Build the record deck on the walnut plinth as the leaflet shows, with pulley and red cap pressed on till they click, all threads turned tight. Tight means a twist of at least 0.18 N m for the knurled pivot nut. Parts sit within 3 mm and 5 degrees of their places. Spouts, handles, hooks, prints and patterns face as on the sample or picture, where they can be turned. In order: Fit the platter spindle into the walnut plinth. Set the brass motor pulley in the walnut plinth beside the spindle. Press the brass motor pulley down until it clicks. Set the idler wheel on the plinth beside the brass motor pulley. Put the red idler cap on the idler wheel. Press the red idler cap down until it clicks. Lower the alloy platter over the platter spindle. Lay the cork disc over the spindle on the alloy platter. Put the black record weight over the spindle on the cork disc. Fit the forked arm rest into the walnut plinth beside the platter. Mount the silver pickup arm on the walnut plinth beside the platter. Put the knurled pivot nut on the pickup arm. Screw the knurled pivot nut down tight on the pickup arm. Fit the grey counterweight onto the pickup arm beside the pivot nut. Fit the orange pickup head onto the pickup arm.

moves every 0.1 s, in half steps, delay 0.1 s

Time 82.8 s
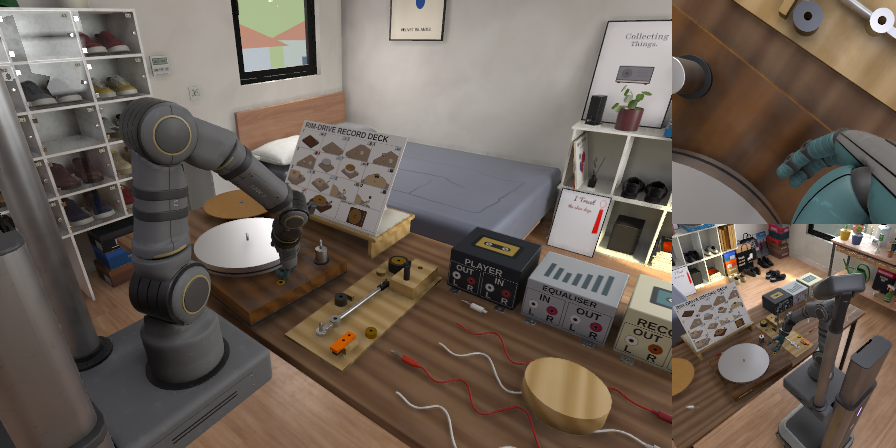C526 R464624469448543574526590466054t513508604i518574605m504576605e438529400

hold
Rm500498500
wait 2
R502500502
R504502503
hold
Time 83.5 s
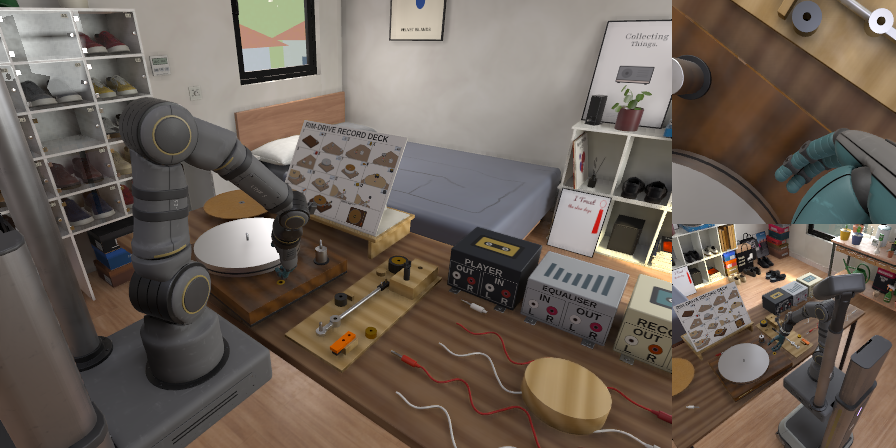C526 R464624469448543574525590466050t513508604i518571605m503571605e438529400

R502502502
hold
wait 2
R502498500
R502488500t500505500i500495500m500495500
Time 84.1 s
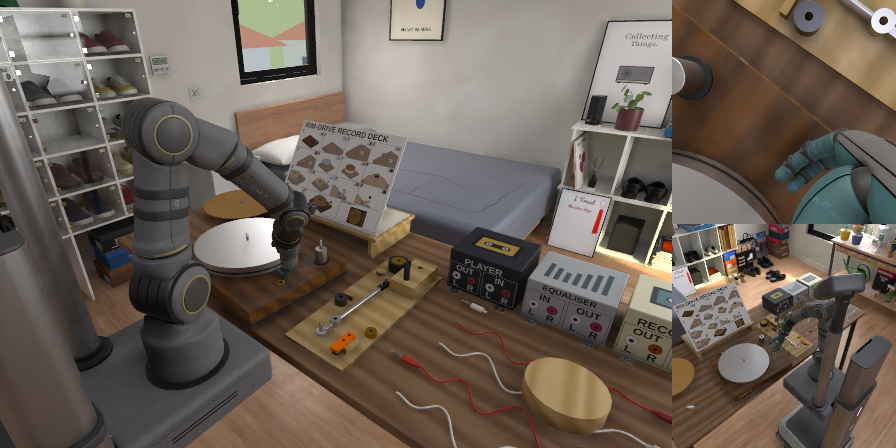C526 R464625470448543574525590466050t513508604i518571605m503571605e438529401

R502476498
R502454498t500505500i500495500m500495500
R502438498t500501500i500499500m500500501
R502438500t501513498i500491499m500496499
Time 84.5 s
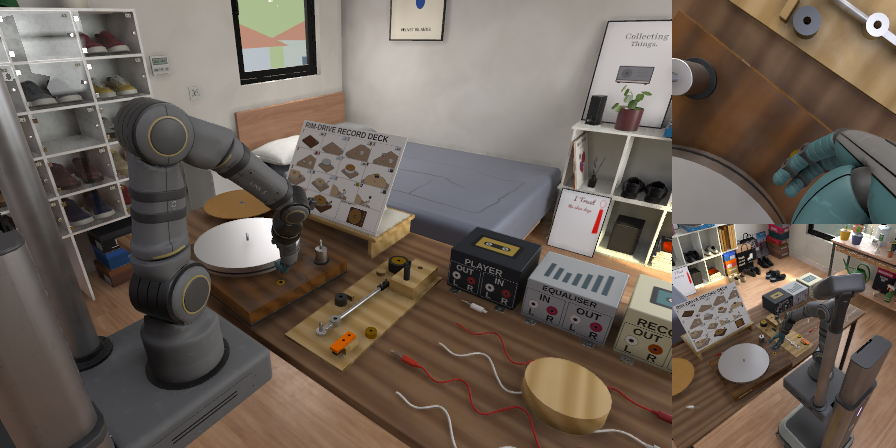C526 R464620469448543574525590466040t513513604i518566605m503566605e437528398

R502450500t500501500i500498500m500498500
R500472500t500510499i500493499m500495499
R500486500t499496501i500503501m500500501
Ri500502500
